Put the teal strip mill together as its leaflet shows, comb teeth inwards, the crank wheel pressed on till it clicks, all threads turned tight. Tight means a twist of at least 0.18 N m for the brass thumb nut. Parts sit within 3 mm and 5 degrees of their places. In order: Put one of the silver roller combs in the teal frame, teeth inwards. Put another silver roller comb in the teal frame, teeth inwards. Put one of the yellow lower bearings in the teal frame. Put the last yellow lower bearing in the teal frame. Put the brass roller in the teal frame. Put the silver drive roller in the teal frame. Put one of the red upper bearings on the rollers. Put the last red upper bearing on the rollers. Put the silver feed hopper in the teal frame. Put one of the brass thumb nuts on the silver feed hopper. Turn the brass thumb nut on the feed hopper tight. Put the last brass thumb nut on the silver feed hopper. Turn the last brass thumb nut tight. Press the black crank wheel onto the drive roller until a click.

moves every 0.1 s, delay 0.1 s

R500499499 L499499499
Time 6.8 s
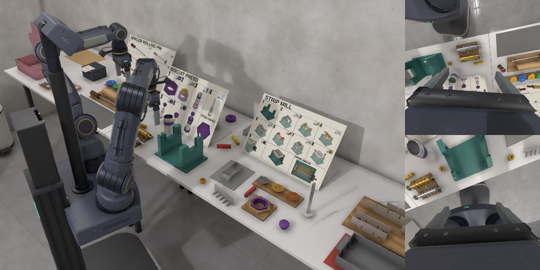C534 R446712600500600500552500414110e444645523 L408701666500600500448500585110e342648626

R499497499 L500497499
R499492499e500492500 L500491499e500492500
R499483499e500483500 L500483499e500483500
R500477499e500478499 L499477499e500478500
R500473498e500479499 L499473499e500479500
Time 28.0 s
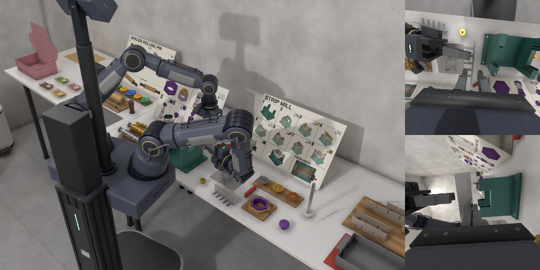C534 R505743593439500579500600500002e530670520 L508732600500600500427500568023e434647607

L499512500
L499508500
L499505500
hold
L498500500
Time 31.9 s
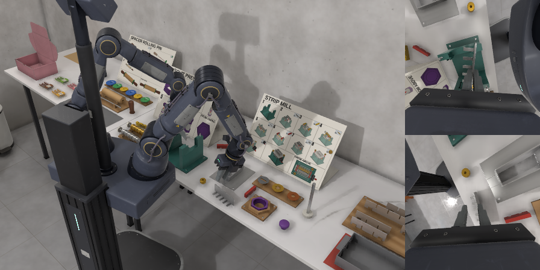C534 R520760554474596506586521546024e505636530 L473735611500600500415500448003e412629602

R508513488498487480500 L481514506500480500500
R505513493499492487500 L488513503500488500500
R501510497499495493500 L493510501500494500500
R499507499 L496507500
R499503499 L498503500
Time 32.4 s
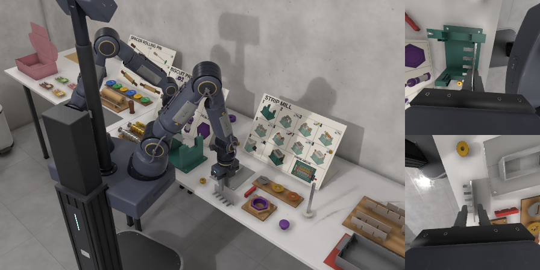C534 R523767550500600500579500562024e503634533 L466741614500600499432500426003e411628600

hold
hold
hold
L499501500
L499502501
L499504501
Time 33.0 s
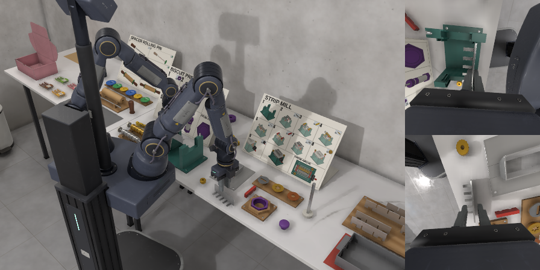C534 R523767550500600500579500562024e504634534 L466743614500600499432500427003e412629600

L499505500
L499505499
L498505500
L498505500
L498499500
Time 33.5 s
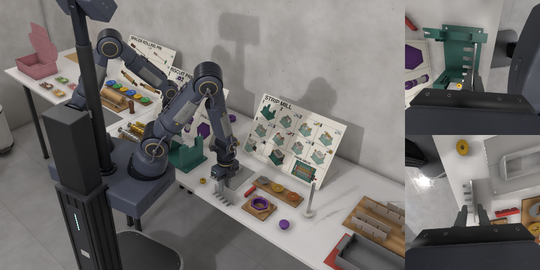C534 R523767550500600500579500562024e504634534 L466745614501600499432500427003e413630601

hold
hold
L499499500
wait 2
L499496500
L499493500
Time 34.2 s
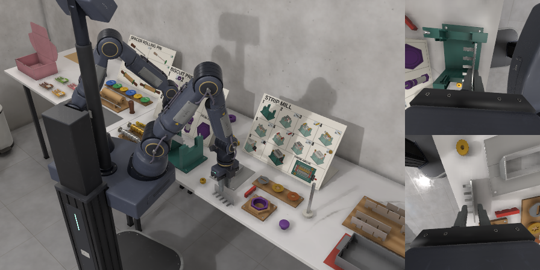C534 R523767550500600500579500562024e504634534 L466745614500600499432500427003e413630601

hold
hold
hold
L498500499501500500500
L498501500502500501500
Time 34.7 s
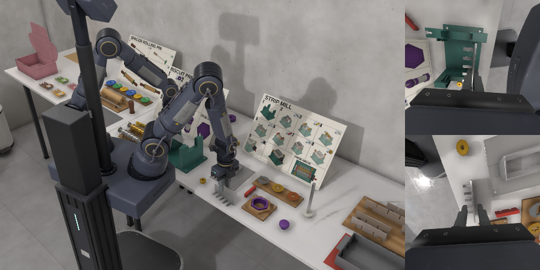C534 R523767550500600500579500562024e504634534 L466743614500600500432500427003e412629601

L498502500502500502500
L499504500
L499505500
L498505500
L498505499
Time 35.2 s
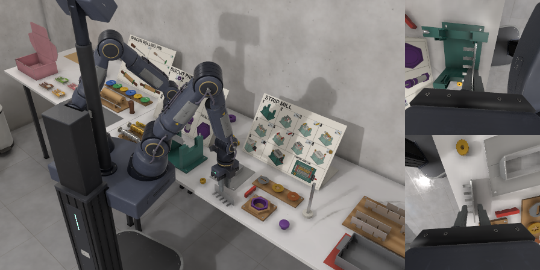C534 R523767550500600500579500562024e504634534 L466745614498600502432500427003e414630599

L499505499
L499505500
L499505500
L499504499
L498504499
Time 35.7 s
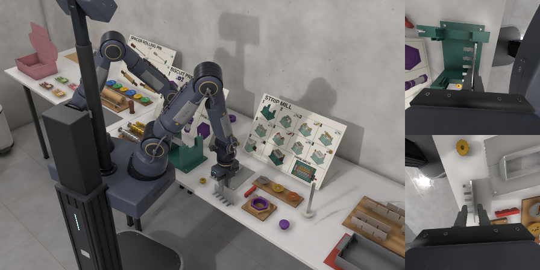C534 R523767550500600500579500562024e504634534 L466749614498600502432500427003e416632599

L498505500
L499505500
L499505500
L499505500
L498505500
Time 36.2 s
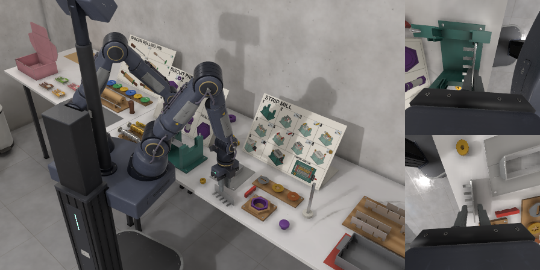C534 R523767550500600500579500562024e504634534 L466752614498600502432500427003e418633599

L498505500
L499505500
L499505499
L499503499
L498501500
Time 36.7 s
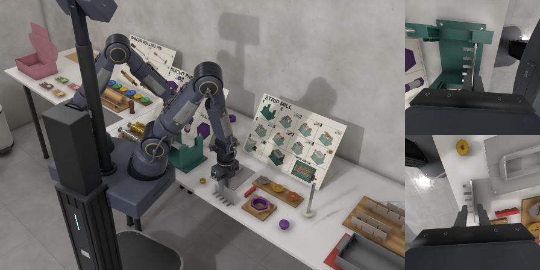C534 R523767550500600500579500562024e504634534 L466755614498600502432500427003e420634600

hold
hold
hold
L499500499500500500511
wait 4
L499499500
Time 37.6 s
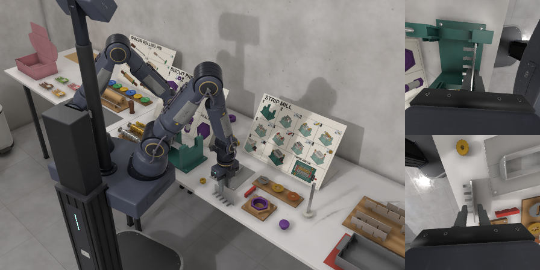C534 R523767550500600500579500562024e504634534 L466755614499600501432500427013e421635600

hold
hold
hold
R499502500 L499496500
R499505500 L499492500
R499510500 L499485500
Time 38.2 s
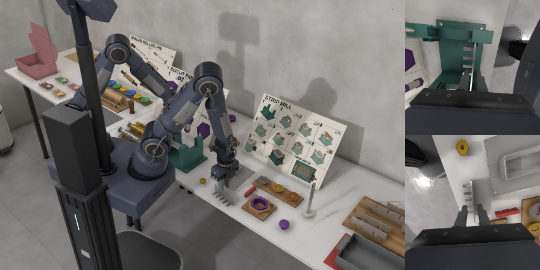C534 R523768550500600500579500562024e505634534 L466754614498600501432500427014e420634600

R499514501 L498478500
R499514500 L497472502500503500500
R499512500 L494471506500508500503
R499508500 L490477513500516500500
R499505500500500500476 L486485520500523500507
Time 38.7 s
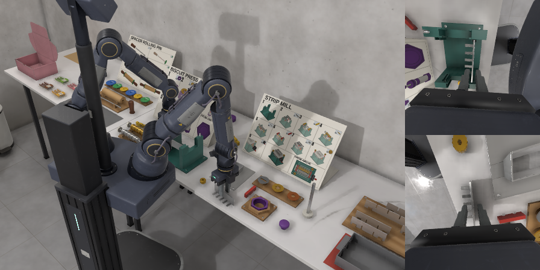C534 R523775550500600500579500562024e512639538 L465742616499600501428500431014e412629600

L482494526499531500500
L479501529499536500500
L478503531500538500500
L478503531500538500500
L478503531500538500500
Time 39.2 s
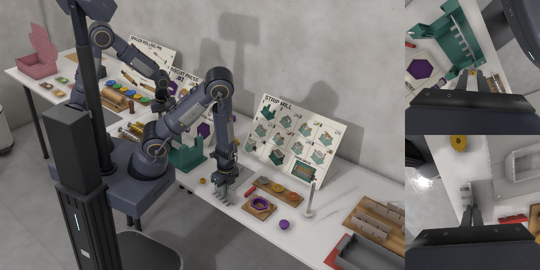C534 R523776550500600500579500562003e514641538 L456739630500600501401500483021e402626615

L478503531500538500500
L478504531499538500500
L478505532499539500500
L477508532500539500500
L477510532501539500500
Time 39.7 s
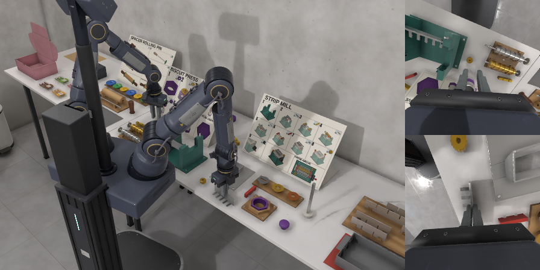C534 R523776550500600500579500562003e514641538 L445742648500600500415500553021e392627631

L478513531500538500500
L478515532500539500500
L478517532500539500500
L478517531501539500500
L478516531501538500500
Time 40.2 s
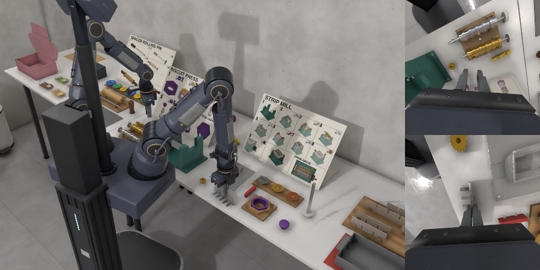C534 R523776550500600500579500562003e514641538 L433750666500600499474501596021e385633645

L478516531500538500500
L479517530500537500500
L480518528501534499500
L484521523501528499500
L489524515500520500500
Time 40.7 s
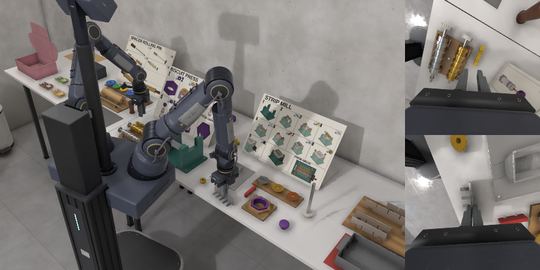C534 R523776550500600500579500562003e514641538 L422759683500600500542500591021e377642658

L493523509500511500500
L497519503501504500500
L498513500501501500500
L499506499
L499502500
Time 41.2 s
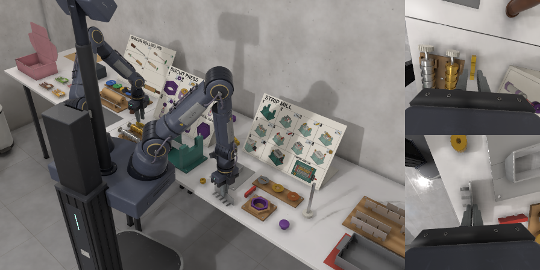C534 R523776550500600500579500562003e514641538 L419771688500600500560500580021e377649665

hold
hold
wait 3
L500499499
hold
hold
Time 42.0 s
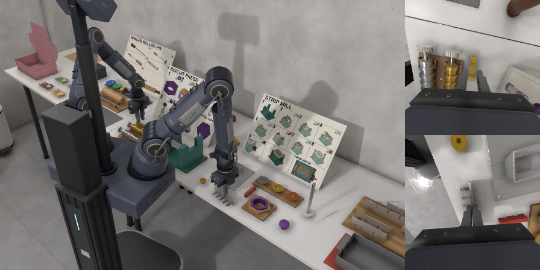C534 R523776550500600500579500562003e514641538 L419771688500600500559500580021e378650665

hold
R499496499
R499492499
R499484500
R498476501
R497468504
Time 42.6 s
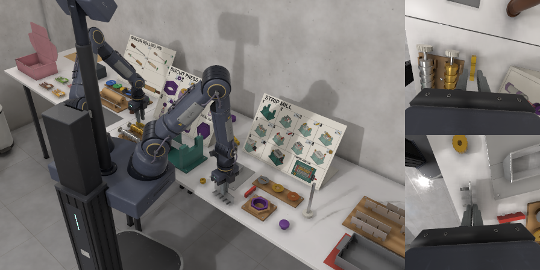C534 R523772550500600500579500562003e510638536 L419771688500600500559500580021e378650665

R495463508
R489463517500499500500
R484464527500498500500
R481467535500498500500
R479469540501498501500
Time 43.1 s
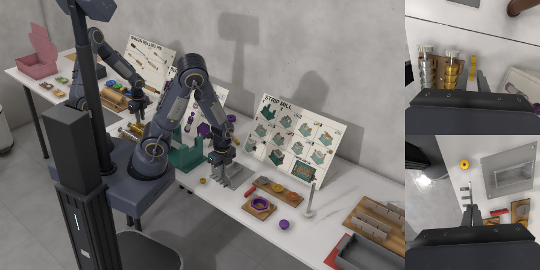C534 R519754558501600499578500563003e490626534 L419771688500600500559500580021e378650665

R478470540501498501500
R477470541500498500500
R477472542500497500500
R477476543501497501500
R477483544501498501500
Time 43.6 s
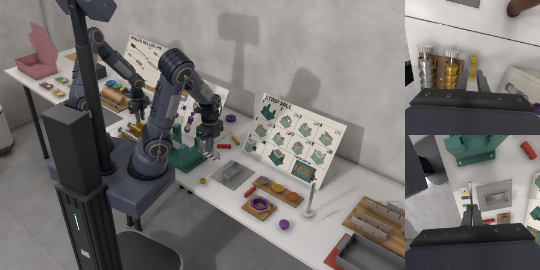C534 R507737580501600499575500566003e479623533 L419771688500600500559500580021e378650665

R476490546501498500500
R475499547501497500500
R474505547500497501500
R474507548500497501500e543521544
R474508548501497500500e535522548
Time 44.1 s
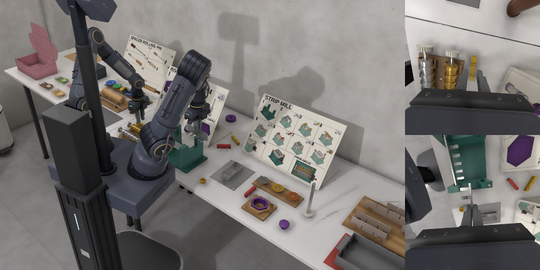C534 R494733606500600499571501570003e496628543 L419771688500600500559500580021e378650665

R476510542
R479512535501498500500
R487513524
R492513514
R496509505
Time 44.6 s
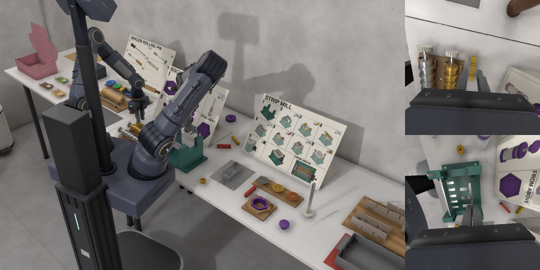C534 R483740627500600499568500573003e509638567 L419771688500600500559500580021e378650665

R499506501
hold
R500500499 L500500499
R499500499500499500500
hold
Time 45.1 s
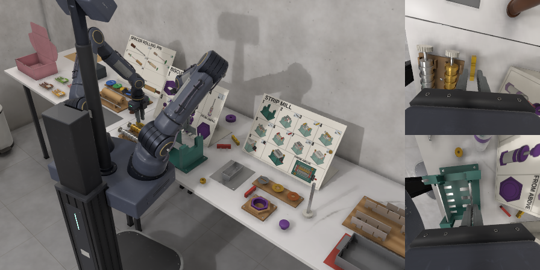C534 R482743629500600500568500573003e509640570 L419771688500600500559500580021e378650665

hold
R500500499
R500502498
R500504498
R500504499
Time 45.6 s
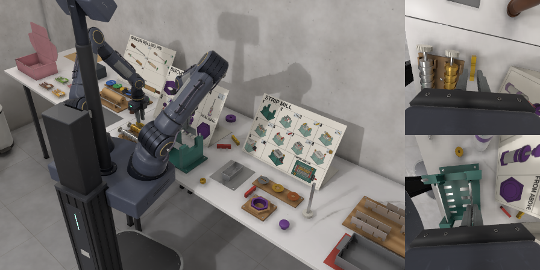C534 R482744629500600500568500573003e509640570 L419771688500600500559500580021e378650665

R499504499
R499505499
R500505499
R500505499
R500505499
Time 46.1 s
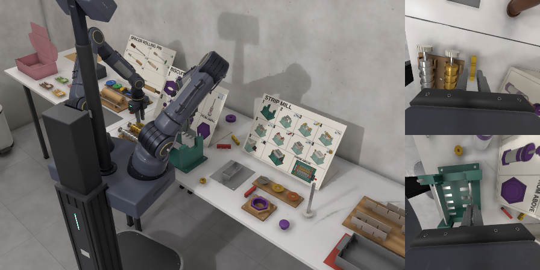C534 R482747629500600500568500573003e510641572 L419771688500600500559500580021e378650665

R499505499
R499505499
R500505499
R500505499
R500505499
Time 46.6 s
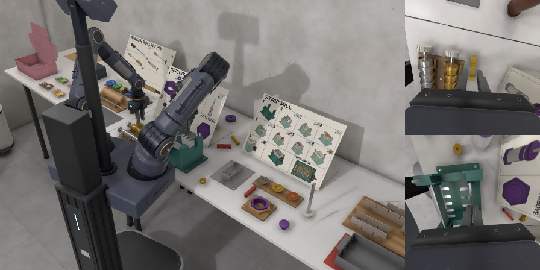C534 R482750629500600500568500573003e511643574 L419771688500600500559500580021e378650665

R499504499
R499504499
R499505499
R500505499
R500505499
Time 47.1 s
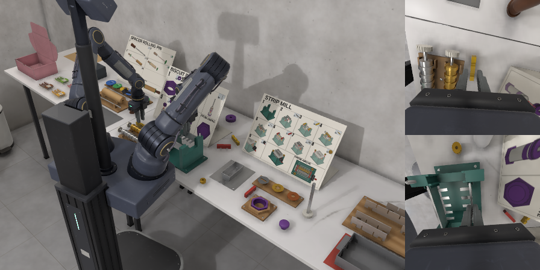C534 R482753629500600500568500573003e511644576 L419771688500600500559500580021e378650665

R500505499
R499503500
hold
hold
R500499499
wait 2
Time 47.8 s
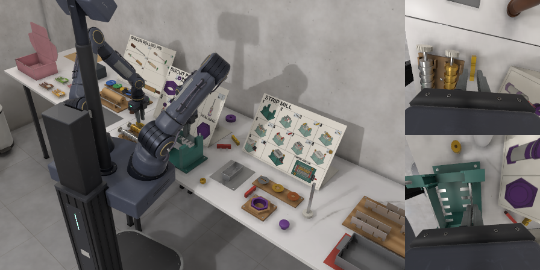C534 R482755629500600500568500573003e512645577 L419771688500600500559500580021e378650665

R501500499
hold
hold
R500500499500500500511
hold
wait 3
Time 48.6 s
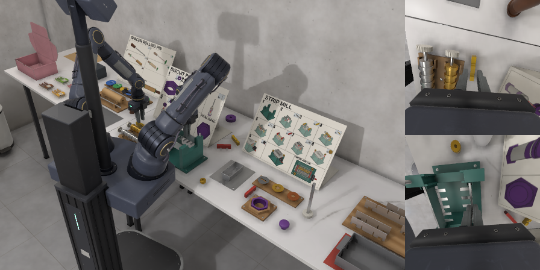C534 R483755629500600500568500573003e512645577 L419771688500600500559500580021e378650665

hold
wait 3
R500498499
R500496499 L499502499
R500493499 L499505499
R500486499 L500509500
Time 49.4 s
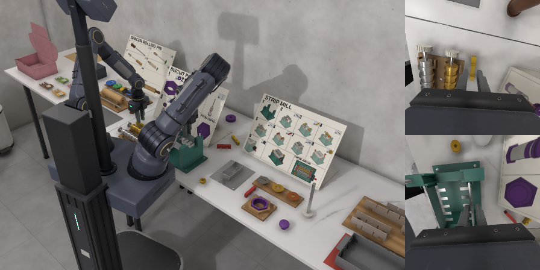C534 R483755628500600500568500573014e512645577 L419772688500600500559500580021e378650665

R503479500500501500503 L500512500500501500500
R510475503500502500500 L499513500
R518473505500504500507 L499512499
R529472509500506500500 L500508499
R538473512500508500500e505500487 L500504499500500500479
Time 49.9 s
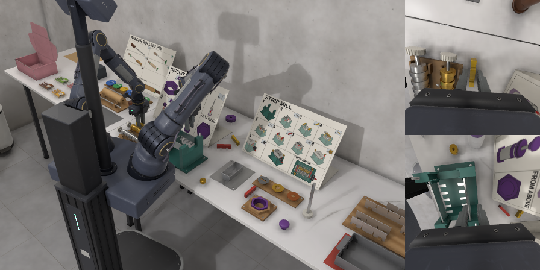C534 R486745630500600500569500572020e510640569 L419778688500600500560500580021e380654668

R542476513500509499500e507503492 L500501499
R544479513500509499500
R544487514500509500500
R544496514500510500503
R545507514500510499500
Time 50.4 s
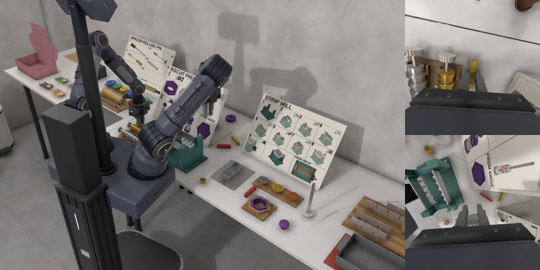C534 R510732637500600500581500559021e513642565 L419780688500600500560500580012e381655669

R544517513500509499500
R543523513500509500500
R541525513501508500500
R536529512501508499500
R530532509500507499500
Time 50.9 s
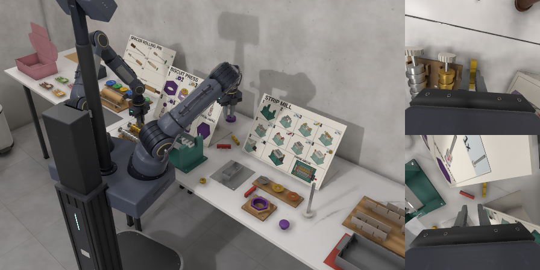C534 R535741645499600500590501544024e521653573 L419779688500600500560500580011e381655669

R520534506500504499500
R511536503501502499500
R504536501e509523508
R500534500
R499528500
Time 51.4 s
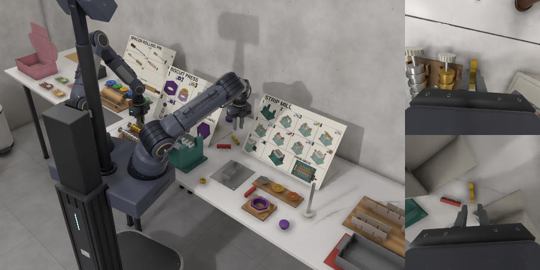C534 R545760648500600500593500537024e527666580 L419779688500600500560500580011e381655668

R499522499
R499512499
R499506499
R499502499
hold
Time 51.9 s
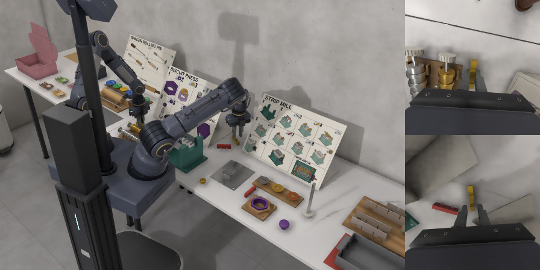C534 R545771648500600500593500537024e528672582 L419779688500600500560500580011e381655668

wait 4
R499499500
hold
hold
hold
L500497500
L500492500
L499483499
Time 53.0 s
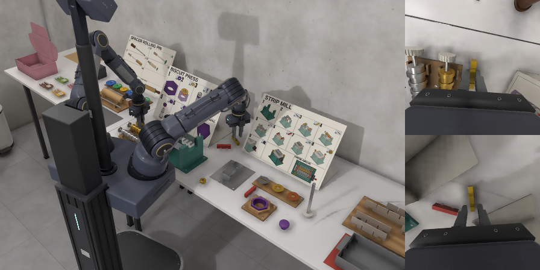C534 R545771648500600500593500537024e528672583 L419779688500600500560500580011e381655668

L499476498500499500500
L502468495500497500500
L507464490500493500500
L514464482500486500500
L520467473500480500500
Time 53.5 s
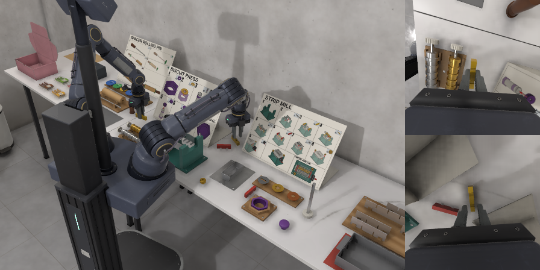C534 R545771648500600500593500537024e528672583 L421763685500600500553500585011e377646662

L526470466500475500500
L529473462499472500500
L530475461499470500500
L530478461500469500500
L532482458500468500500
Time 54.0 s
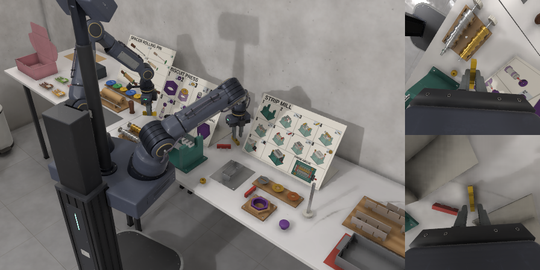C534 R545771648500600500593500537024e528672583 L437748665500600500504500600011e383634647

L532486457500468500500
L533490457500467499500
L533494458499467499500
L530498461499469500500
L525502467500474500500
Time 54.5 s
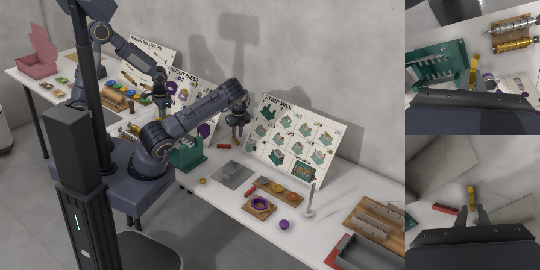C534 R545771648500600500593500537024e528672583 L455742642500600500446500584011e396630633

L517506476500482499500
L509509486500489499500
L504508494
L500505498500499500500
L499502500
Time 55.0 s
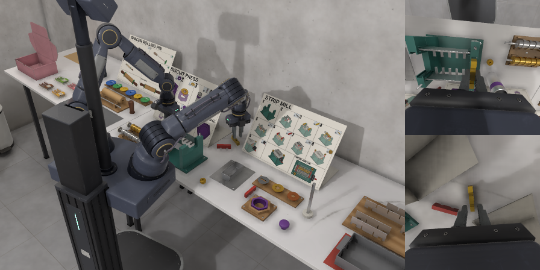C534 R545771648500600500593500537024e528672583 L462746633500600501427500568011e407631626

hold
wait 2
L498500499
L498502499
L498503500
L498504500
